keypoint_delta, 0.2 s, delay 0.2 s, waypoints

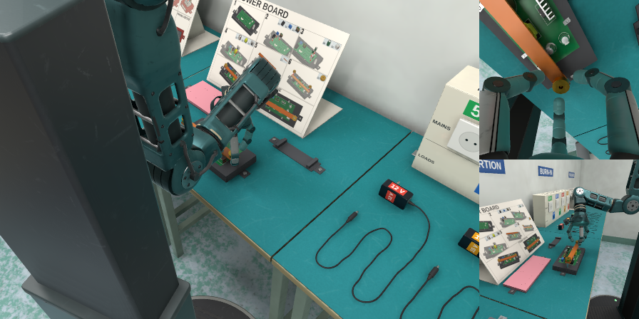R -30 682 710, 0 100 0, 93 0 -37, 47, tips 0 -32 152, 27 16 153, -28 16 153. Base. Camera 754, -1 71 71, 100 2 0

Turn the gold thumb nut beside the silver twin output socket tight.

R504500500510500496490500504t500504500i496497500m504497500 B500500500
